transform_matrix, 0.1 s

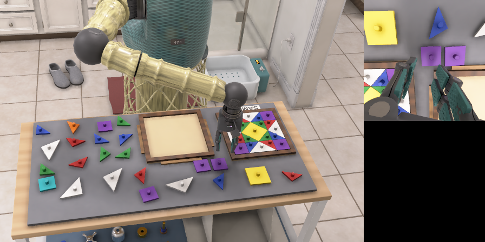R 719 89 948, -1 1 -100, -31 -95 0, 40. Base. Camera 1800 -341 2124, -71 17 -68, 18 98 6
matrix: 0.952 -0.305 -0.008 0.719 -0.305 -0.952 0.006 0.089 -0.009 -0.003 -1.000 0.948; gripper: 0.040
base: 0.000 0.000 0.000

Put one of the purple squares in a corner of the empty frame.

matrix: 0.941 -0.338 0.001 0.743 -0.338 -0.941 0.006 0.071 -0.001 -0.006 -1.000 0.924
